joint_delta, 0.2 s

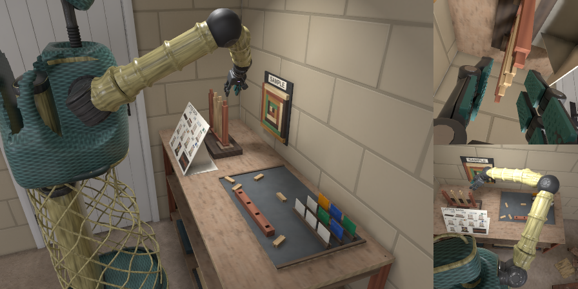R joints 121 21 53 98 -29 -32 130, 754 135 1197, 3 63 -77, -100 4 0, 42. Torso joints 783. Base. Camera 125 -1334 1670, 31 84 -44, 94 -35 -2

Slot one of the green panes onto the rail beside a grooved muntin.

R522531482502490452488500 B500500500
